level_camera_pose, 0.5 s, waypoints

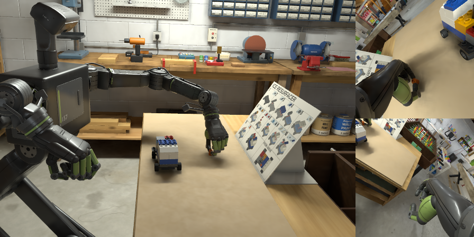R -210 378 625, 1 100 0, 100 -1 3, 12, tips 18 28 106, 18 66 108, 6 44 74, -10 40 66, -21 39 60. L 157 546 1146, 0 100 0, -30 0 95, 4, tips 18 -32 105, 18 -59 107, 7 -44 73, -10 -40 65, -21 -39 58. Base. Camera 563, 2 33 94, 100 -5 0
R447595406501600500600499503012t500500500i500500500m500500500r500500500l500500500 L539636537500600500470500595004t500500500i500500500m500500500r500500500l500500500 B500500500

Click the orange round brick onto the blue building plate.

Rt500499500l501500499 L539636537500600500470500595000t500493498i501508497m500500494r500500494l501499496
